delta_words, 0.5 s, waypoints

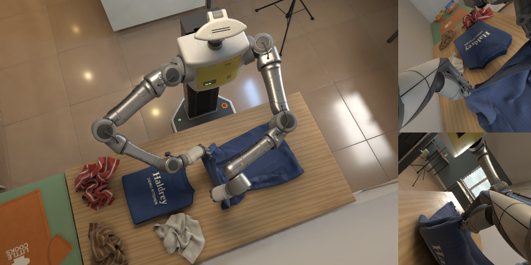R 39 1467 390, 53 85 3, 66 -44 62, 0, tips 17 41 136, 24 55 136, 7 53 136, -11 51 132. L 107 1467 196, 16 98 6, 93 -17 33, 0, tips 17 -42 135, 26 -54 136, 7 -54 136, -11 -51 132. Base. Camera 2459, 0 94 33, 100 0 0

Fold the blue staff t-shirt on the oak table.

R down 45 tipnear 2 cw 1 tipleft 3t503526489i497484494m499492495 L down 46 tipleft 1 open 1t503474489i495514495m499509495r500499500 B500500500
